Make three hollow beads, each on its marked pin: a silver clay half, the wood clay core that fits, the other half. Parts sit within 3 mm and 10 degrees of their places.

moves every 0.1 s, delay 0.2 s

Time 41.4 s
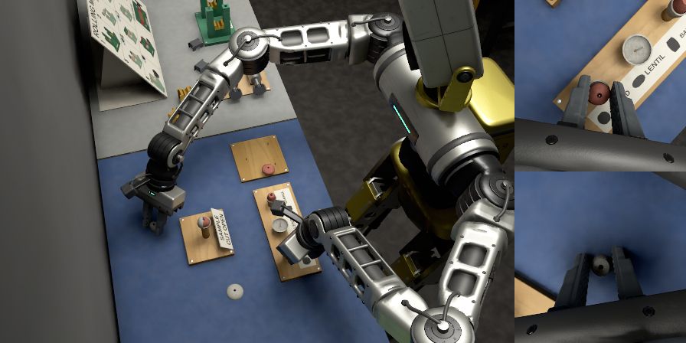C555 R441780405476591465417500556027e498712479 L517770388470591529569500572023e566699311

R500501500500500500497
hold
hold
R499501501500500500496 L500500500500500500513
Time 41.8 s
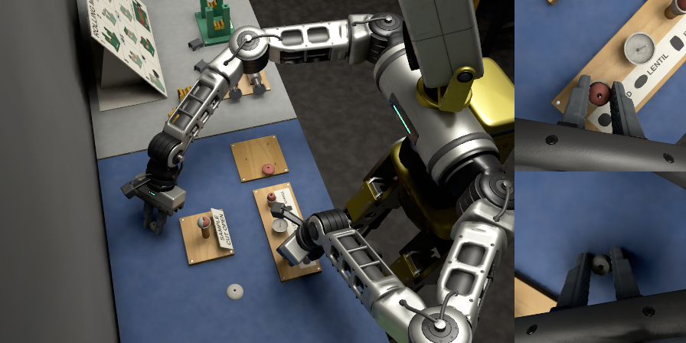C555 R441780405476590465417500556023e498711478 L517770388470591529569500572023e566698311

R499501501500500500509
hold
R500501500
R500497500 L500497500
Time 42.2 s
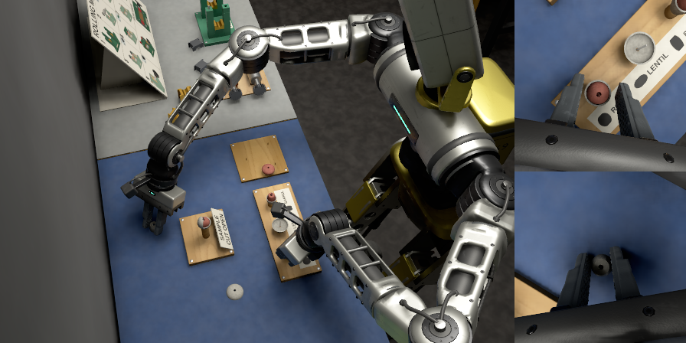C555 R441780405476590464417500556024e498711479 L517770388470591529569500572036e566699311

R500491500 L500491500
R503478500500499500500 L496485498
R508466501500498500500 L491482494
R518460503500497500500 L480485487500500500509
R531462506500494500500 L468490479
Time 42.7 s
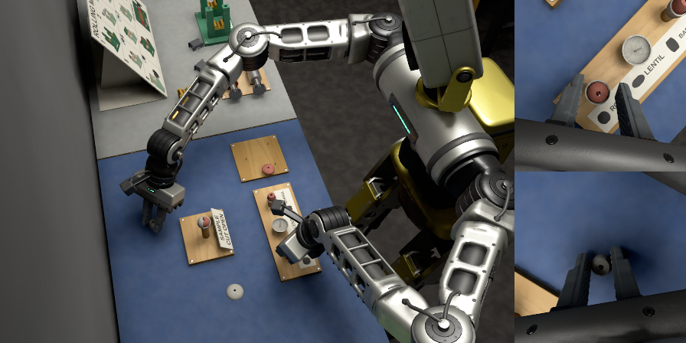C555 R442774405476590464416500555024e498706481 L516766387470591529569500572036e567696310

R542469509500492499500 L460497473
R548476510500492499500 L458504471e493505503
R551483510500492499500 L460512473e489508505
R553489511501492499500 L465518476e489510505
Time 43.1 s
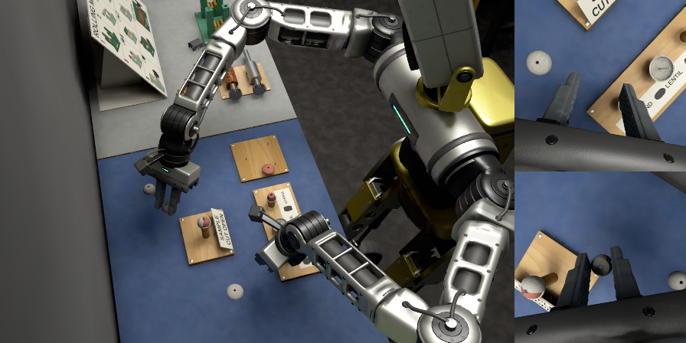C555 R456759408479590462412500548024e500696494 L502763378470591529569500572045e566697311

R554494511501492499500 L473519482e490510505
R555498511500492499500 L484516489
R556501511500492500500e507493519 L493511495
R555505511500492500500e506494515
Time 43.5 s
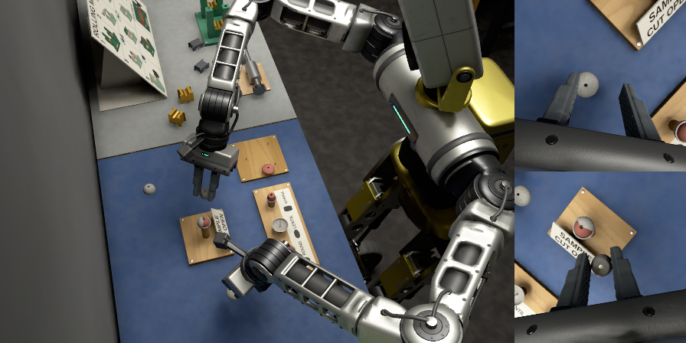C555 R481754413485591461407500536024e503691504 L488770369470591529570500572045e562701313

R552510511500492499500e505497511
R547515510500494499500e502504507 L500500500
R537516508500496499500e500506503
R523515504
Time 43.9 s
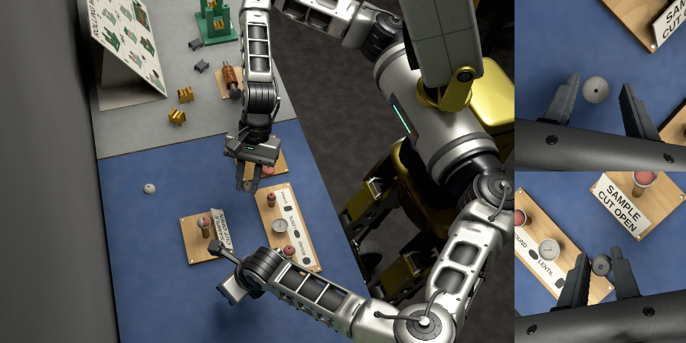C555 R501757417488590459404500527024e505690509 L488772368470591529569500572045e561701313

R511511502500499500500
hold
hold
hold
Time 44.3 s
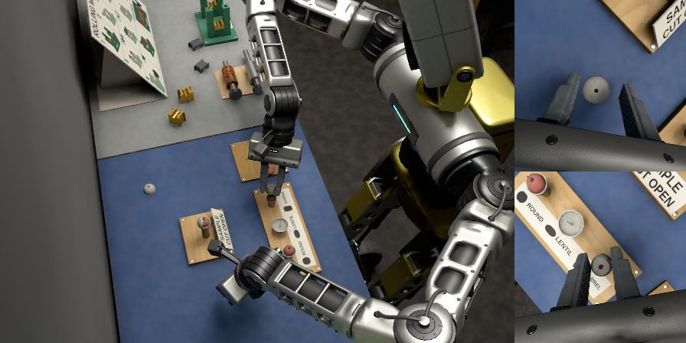C555 R510763418490590459403500524024e505692509 L488772368470591529569500572045e561701313

R500502500
R500504500
R501506500
R500507500
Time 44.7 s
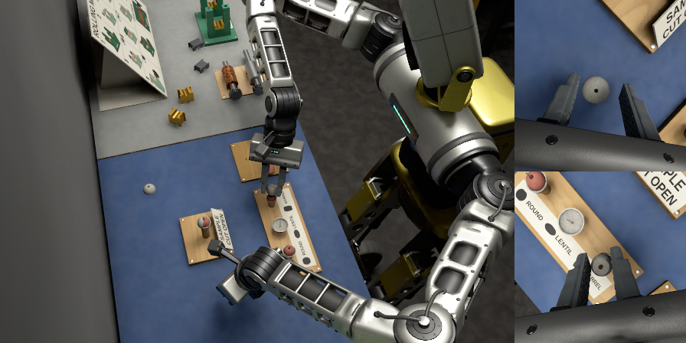C555 R510764418489590459403500524024e505693509 L488772368470591529569500572045e561701313

R500509500
R500510500
R500510500
R500509500
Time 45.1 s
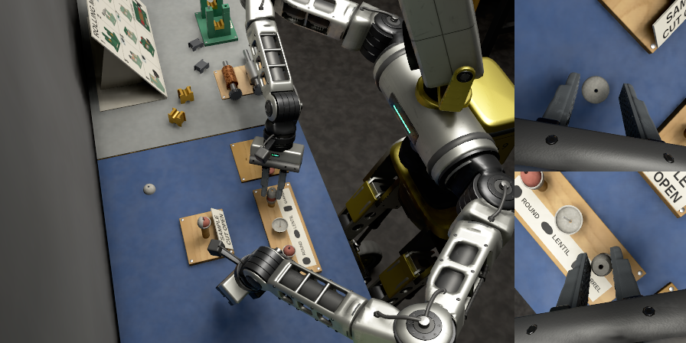C555 R510767418490590458403500524024e504695509 L488772368470591529569500572045e561701313

R500507500
R500504500
hold
hold
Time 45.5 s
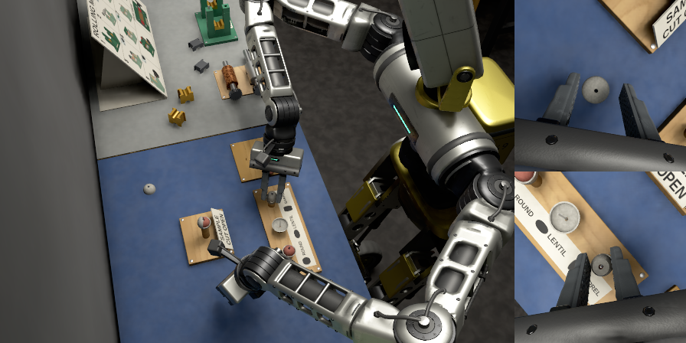C555 R510770418489590458403500524024e503697508 L488772368470591529569500572045e561701313

hold
R500501500501500500512
hold
hold
hold
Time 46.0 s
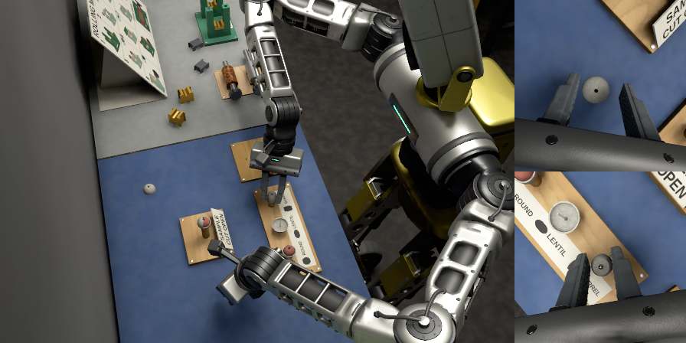C555 R510770418489591459403500524036e503697508 L488772368470591529569500572045e561701313

R500499500
R500493500
R500487501
R500482506500498500500
R499481514501497499504e510485518
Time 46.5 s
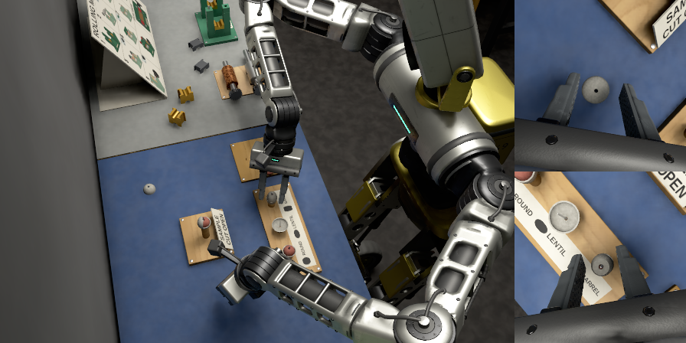C555 R510768418489591459403500524036e504695508 L488772368470591529569500572045e561701313

R498486529503494499500
R497495542504491499500
R497506546505490499500
R497514541504491500500
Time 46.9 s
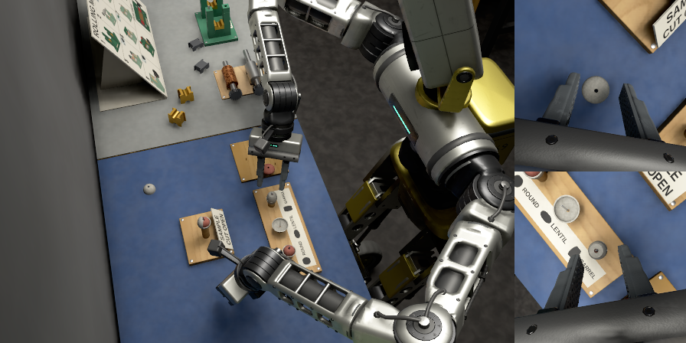C555 R510762430494592462401500516040e511692520 L488772368470591529569500572045e561701313

R499516527503494500500
R499513515502497500500
R499508506
hold
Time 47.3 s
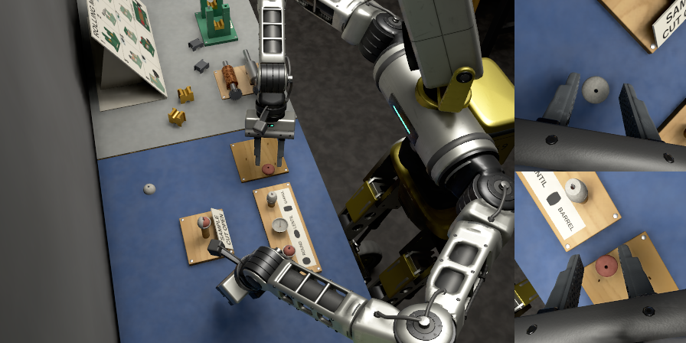C555 R509767442498594465400500507040e517697531 L488772368470591529569500572045e561701313

hold
hold
R500507500
R500514501
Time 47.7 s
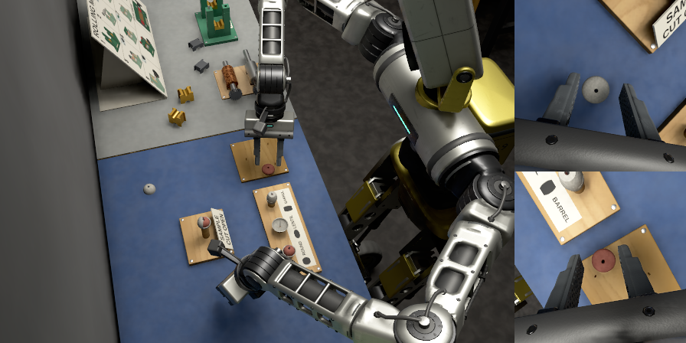C555 R509768443498594466400500507040e517697531 L488772368470591529569500572045e561701313

R500518501e496503495
R500517501e496502495
R500512500e497503496
R500508500e499505500
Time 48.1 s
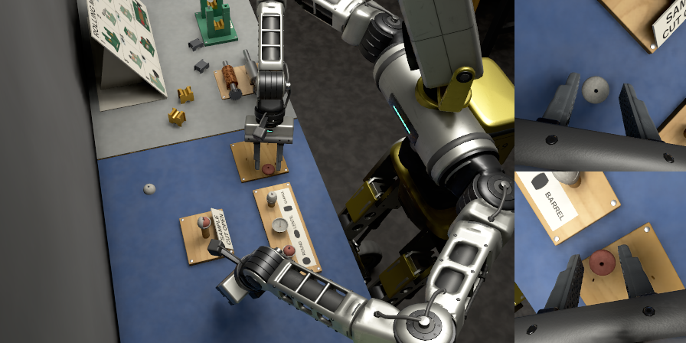C555 R509775443498594466400500507040e516698529 L488772368470591529569500572045e561701313

hold
hold
hold
R500500500500500500497
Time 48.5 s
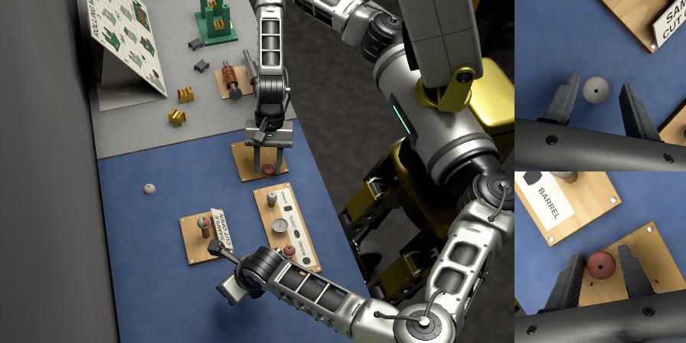C555 R509777443498594466400500507040e516700529 L488772368470591529569500572045e561701313

R500500500500500500496
hold
R500500500500500500497
hold
R500500500500500500497
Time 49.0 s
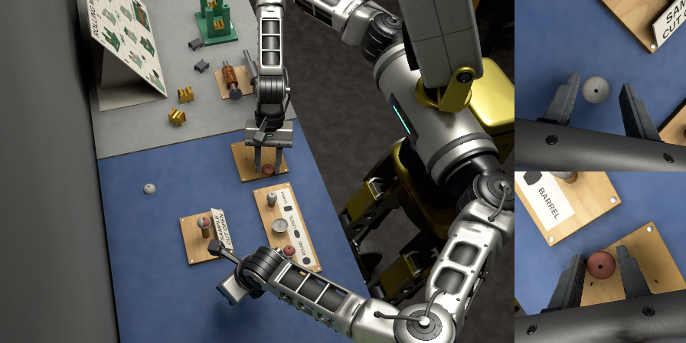C555 R509777443498594466400500507033e516700529 L488772368470591529569500572045e561701313

hold
R500500500500500500497
R500497500
R500491500
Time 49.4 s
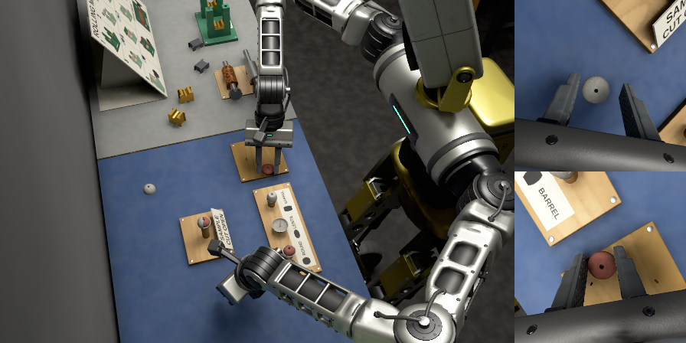C555 R509777443498594466400500507030e516700529 L488772368470591529569500572045e561701313

R501482498500501500496
R501471495500501500509
R502467485500502500500
R504469471500504500500e485478473
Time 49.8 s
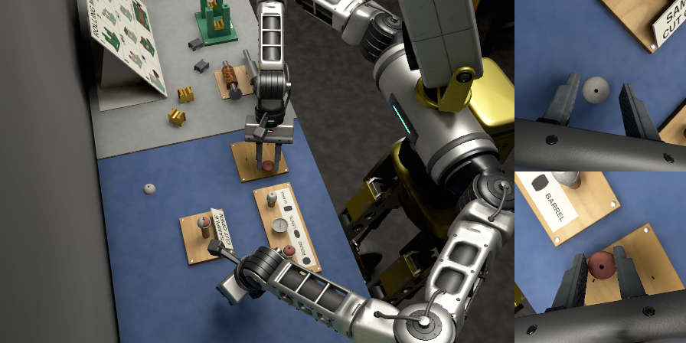C555 R509769442497594466400500508030e517697530 L488772368470591529569500572045e561701313

R506477459500505500500
R506485453500506500500
R507493451500506499500
R507499450500506500500e481491444
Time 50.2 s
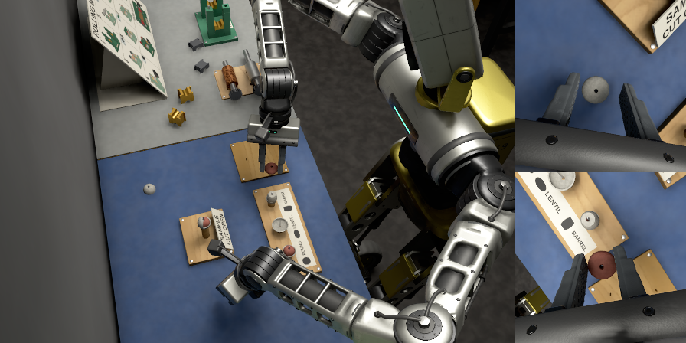C555 R511759427495594466401500515030e508689515 L488772368470591529569500572045e561701313

R507505453499505500500e486496447
R507510458499505500500e490502452
R505512468e494504462
R503511479500502500500
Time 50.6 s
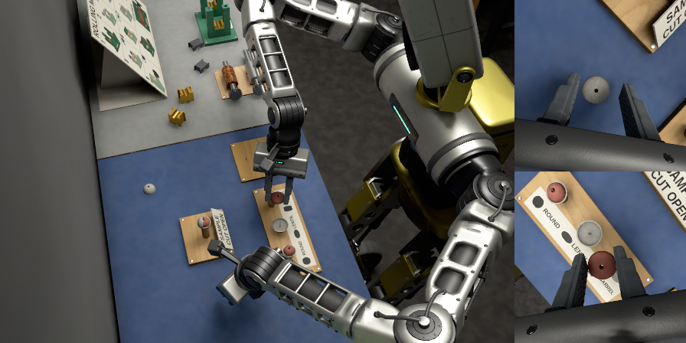C555 R513761407492594467403500522030e501687492 L488772368470591529569500572045e561701313

R501508490
hold
hold
hold
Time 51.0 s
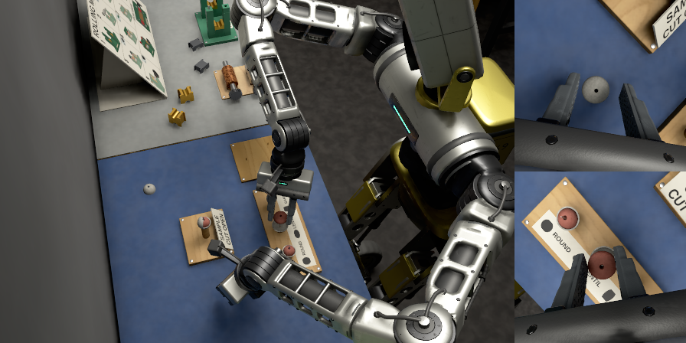C555 R514764401492594467403500524030e500688485 L488772368470591529569500572045e561701313

hold
R500502500 L500507500
R500504500 L500514500
R500506500 L499518500
R500508500 L499517499
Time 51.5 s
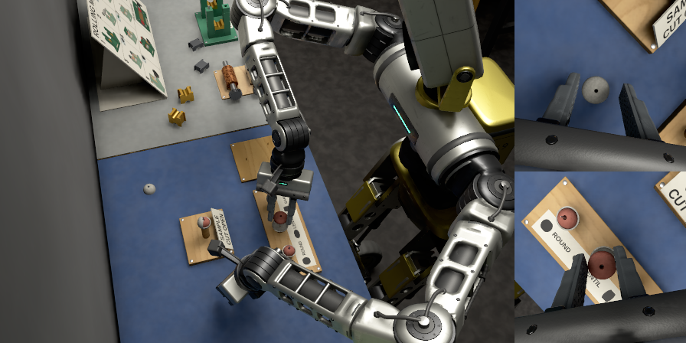C555 R514765401492594467403500524030e500689485 L488775369470591529569500572045e561703314

R500509500 L500512499
R500510500 L501507500500500500497
R500510500 L500503500500500500496
R500509500
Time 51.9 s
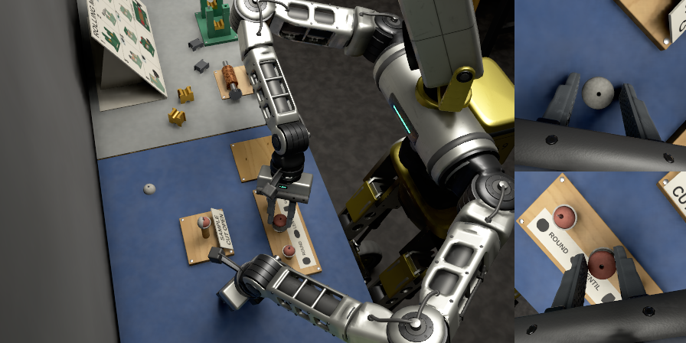C555 R514768401492594467403500524030e500691484 L488780368470591529569500572045e560705314

R500506500 L500501500500500500497
R499504500
L500501500500500500497
hold
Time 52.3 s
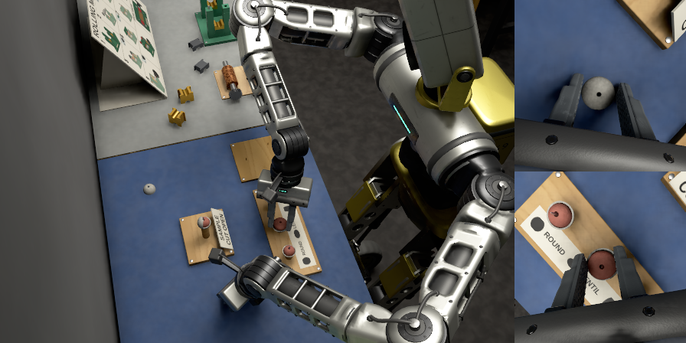C555 R514771401492594467403500524030e499693483 L488780368470591529569500572038e560705314

hold
hold
R500500500500500500513
hold
hold
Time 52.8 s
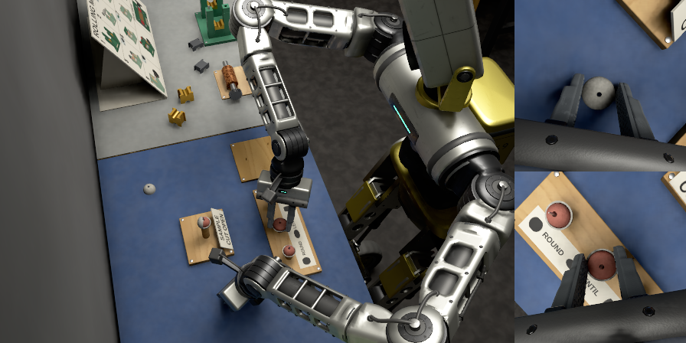C555 R514772401492594467403500524043e499693483 L488780368470591529569500572036e560705314

hold
R500497500 L500498500
R500492500 L500493500
R494488502500500500497 L501482503
R484487506 L505472508
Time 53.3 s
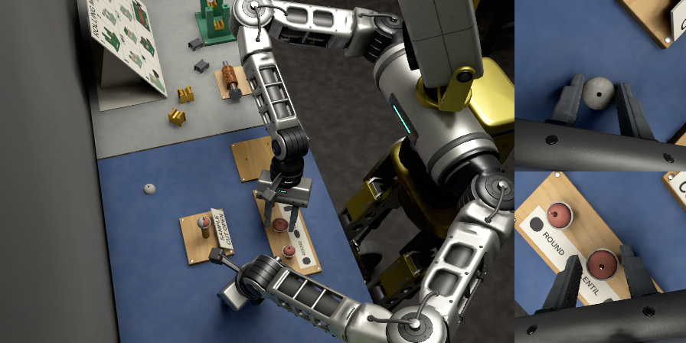C555 R514769401492594467403500524042e499692484 L488778368470591529569500572036e560705314

R471488511499501500497 L512469517
R460491515498502501500 L518472528
R454495518498503501500e504500527 L523478535
R451497519499504500500 L526485539e494486506
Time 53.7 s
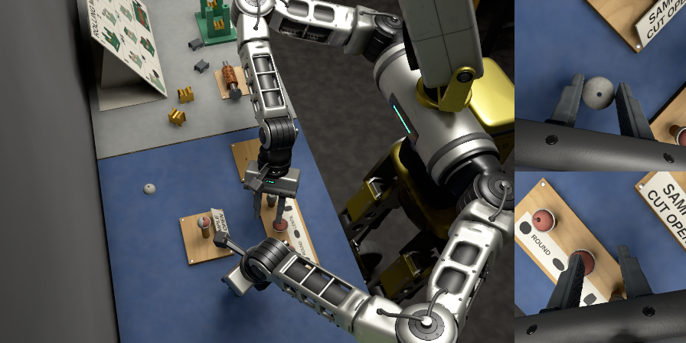C555 R501765406491593465403500526037e500691492 L494766377470591529569500572036e562699313

R450498518499504500500 L527492540e490487509
R451499518498504501500 L527497541e486490512
R451501519498503501500 L527502540e484495513
R450501519498503501500 L524505536e483497514
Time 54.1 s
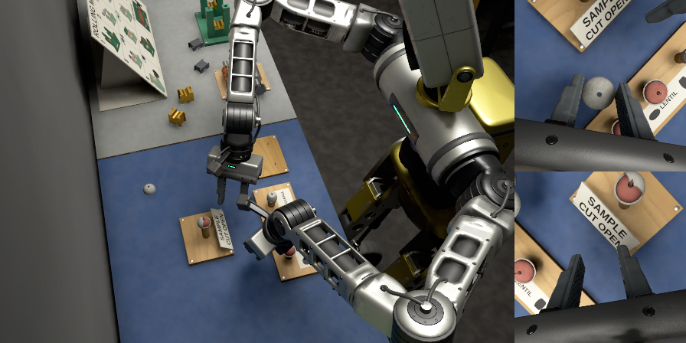C555 R480764415488593464405500531037e502693501 L506763394470591529569500572036e558694317

R450503518499504501500 L519506528
R451504518499504501500 L513506518
R452505518498503501500 L507504510501500500500
R452507519498503501500
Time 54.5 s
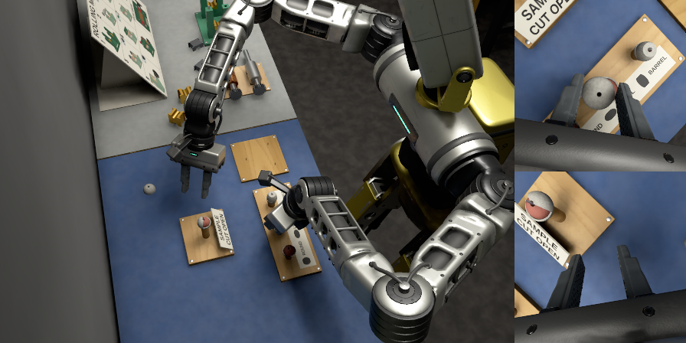C555 R459766423486592463407500536037e502698504 L513765404470591529569500572036e552693323

R453509518499503501500
R457510516499503501500
R466511512
R478510509500501501500
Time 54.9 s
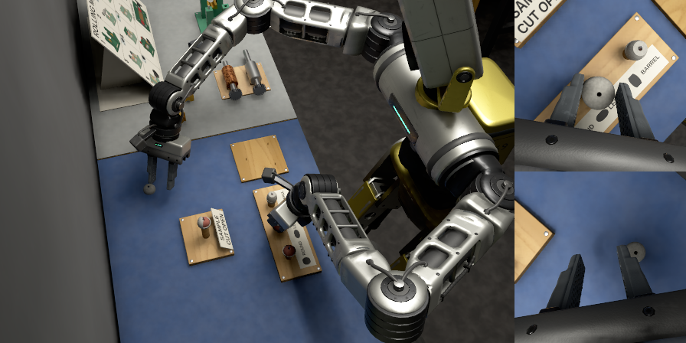C555 R440770430484591461408501540037e500704501 L513765405470591530569500572036e551694323

R488506504
hold
hold
hold
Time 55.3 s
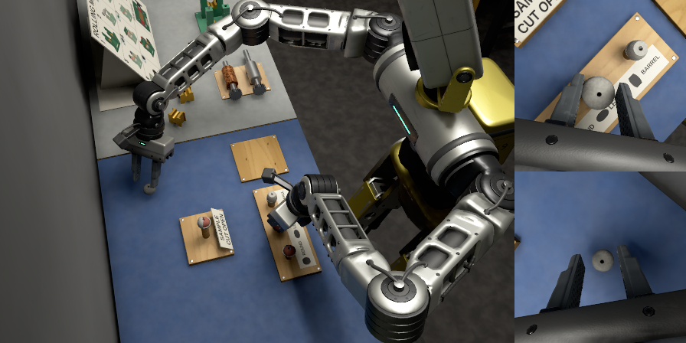C555 R436772432483591461408500540037e500708498 L513765405470591530569500572036e551694323

hold
R500507499 L500502500
R501514498 L500505500
R501518498 L500507500
R501516499 L500508500
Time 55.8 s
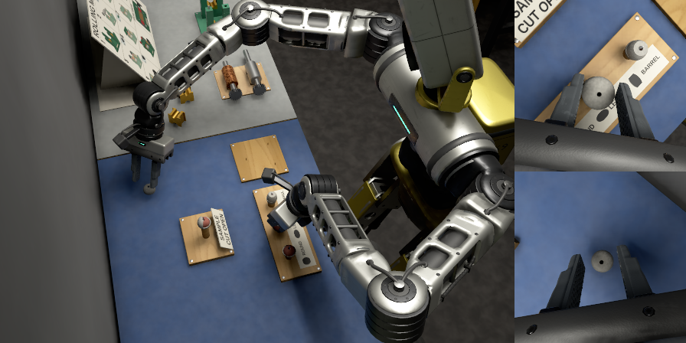C555 R436774432483591461408500540037e500709497 L513766405470591530569500572036e551694323

R501512500 L500510500
R500508500500501500497 L500511500
L500508500
R500501500500500500497 L500504500
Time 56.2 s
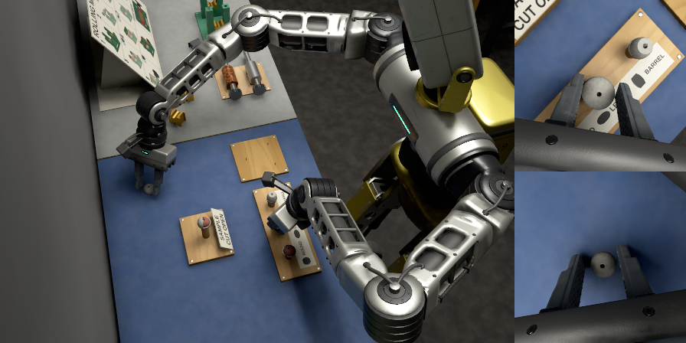C555 R436780431483591461409500541034e500712496 L513770405470591530570500572036e550697323

L500502500
R500501500500500500497
hold
R500501500500500500497
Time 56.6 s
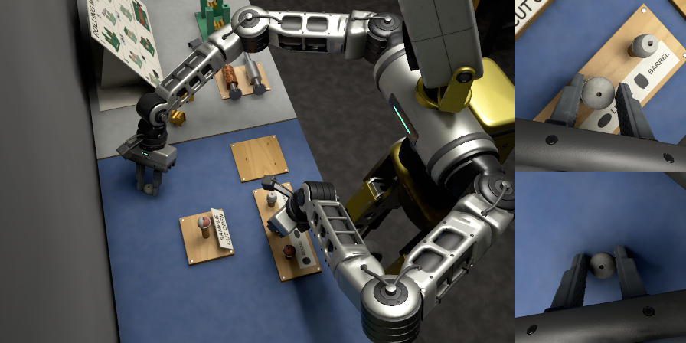C555 R436780431483591461409500541029e500712496 L513771405470591530569500572036e550698323

L500501500500500500512
hold
R500501500500500500496
R500501500500500500509
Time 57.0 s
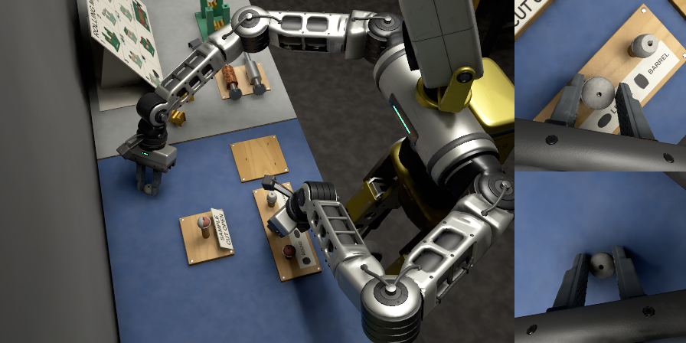C555 R436780431483591461409500541029e500712496 L513772405470591530569500572048e550698323

R500500500 L499498500
R500494500 L499494500
R501485500 L500487499500500500512
R505471497 L500476494
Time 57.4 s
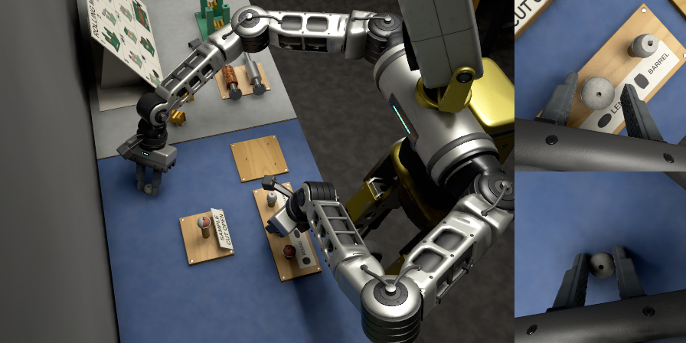C555 R436779431483591461409500541029e500711497 L513770405470591530569500572048e550698323

R512461493 L500467486e517478490
R524461486 L500467473
R535467480 L499472462
R543475476e504474506 L498479455
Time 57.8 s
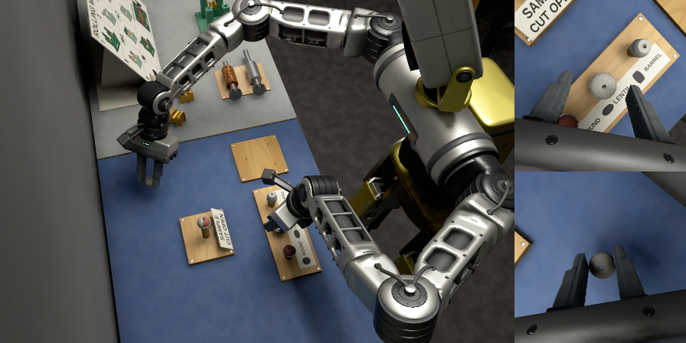C555 R443764427482591461409500541029e500703501 L513757396469590530569500572060e557690318

R546481475e504476503 L498485452
R547486474 L498491450
R548490473 L498495449499500500500
R548493473 L498498449
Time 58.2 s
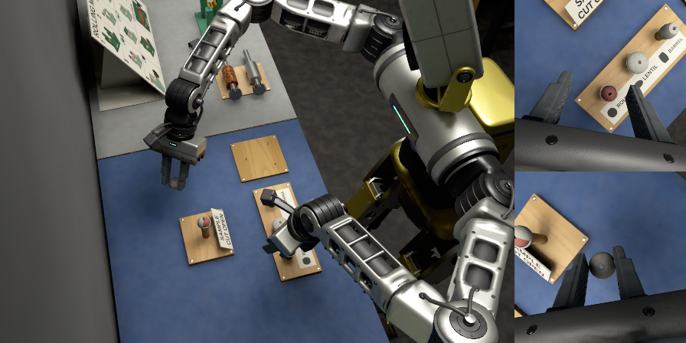C555 R463756416482591461409499541029e502693502 L512751376469590530569500572060e575691308

R549495473 L499501450
R549496473 L499505453
R549498473 L498508458e520508495
R548501473 L498508471e513503497
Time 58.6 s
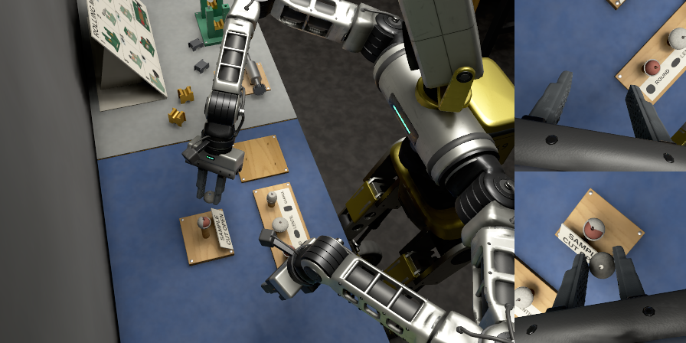C555 R483754404482591462409499541029e502688496 L511752355469590530569500572060e588697302

R548503473 L499507483
R548506473 L500504492
R548509474
R545514476500500499500e503498461
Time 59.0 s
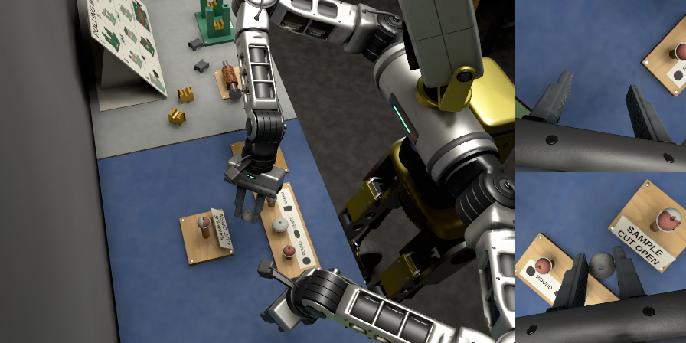C555 R504756393482591461409499541029e502684483 L510755349470591529570500572060e592698302

R539517479
R526516485
R514513492
R505508497
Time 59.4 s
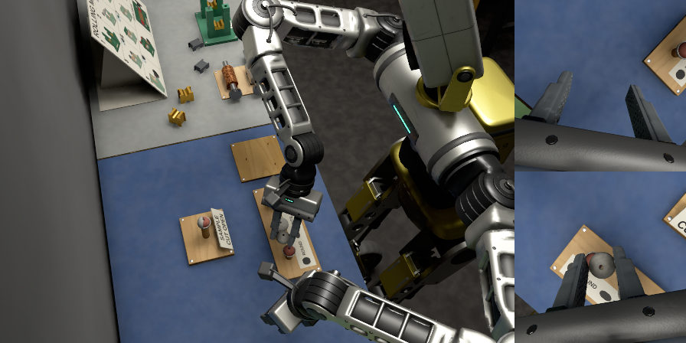C555 R517761385483591462409500541029e502684469 L511755348469591529569500572060e592698302

hold
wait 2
R499501500
R499504500
R500506500
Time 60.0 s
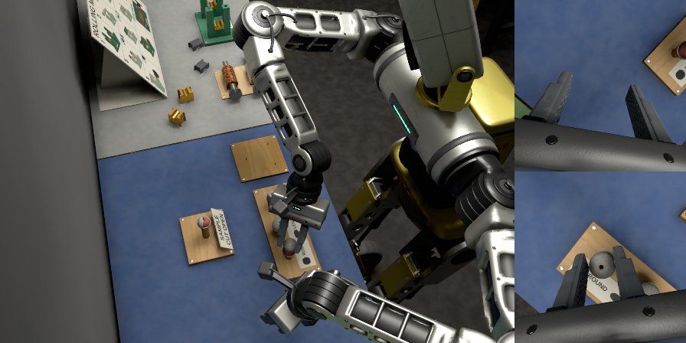C555 R518764384483591461409500541029e502686467 L510755349469591529569500572060e592698302

R500508500
R500512500
R500515501
R500511500
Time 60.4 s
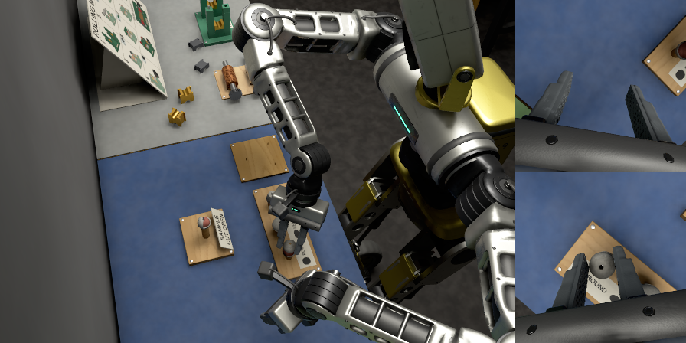C555 R518767384483591461409500541029e502688466 L510755349469591529569500572060e592698302

R500505500
R500502500
hold
hold
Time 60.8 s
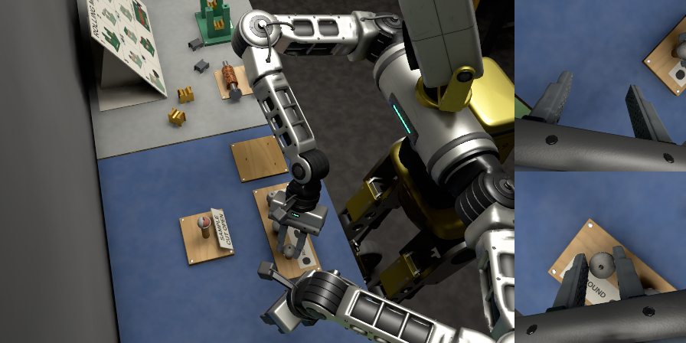C555 R518770384483591461409500541029e501690466 L510755349469591529569500572060e592698302

R500500500500500500512
hold
hold
hold
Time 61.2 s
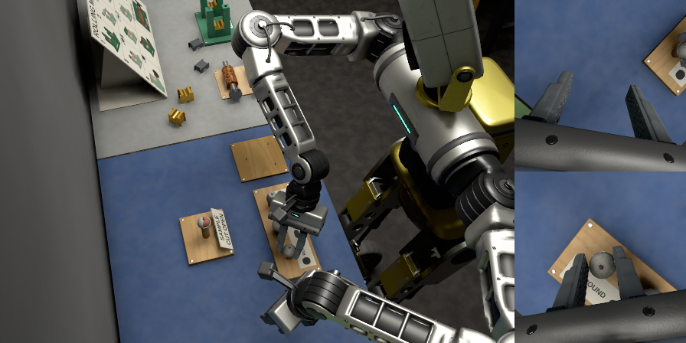C555 R518770384483591461409500541041e501690466 L510755349469591529569500572060e592698302

R500499500
R500494500
R500486500
R500474502e504481507
R499463505500500500519
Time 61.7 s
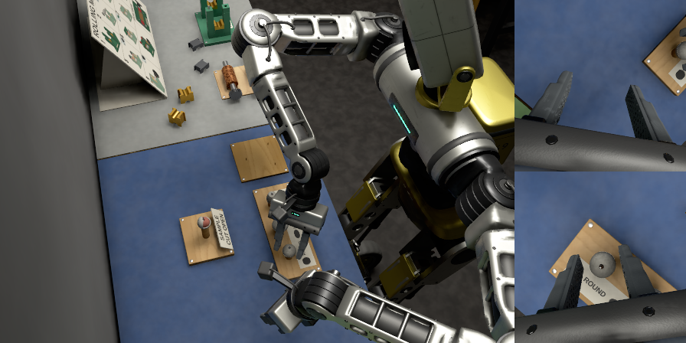C555 R518768384483591461409500541041e502689466 L510755349469591529569500572060e592698302

R497457513
R494458522
R491472530
R491487533
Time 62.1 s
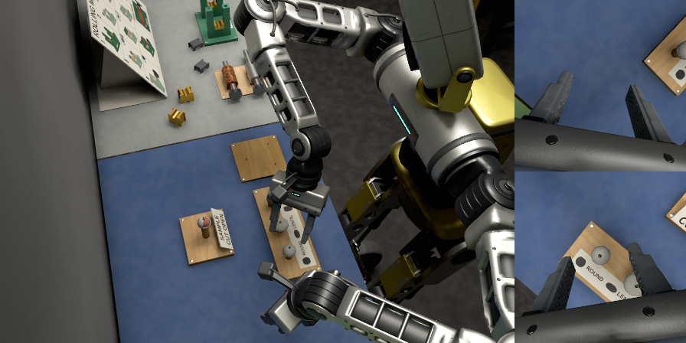C555 R516749391483590461409500541060e504679476 L510755349469591529569500572060e592698302

R493499527
R496505517e501500516
R498506507
hold
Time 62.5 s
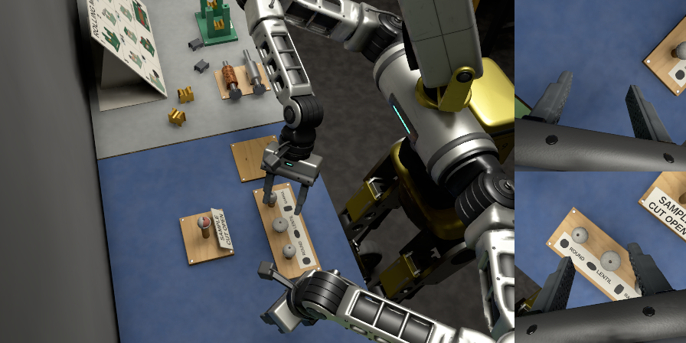C555 R514749401483591461409500541060e504678488 L510755349469591529569500572060e592698302

hold
hold
hold
hold
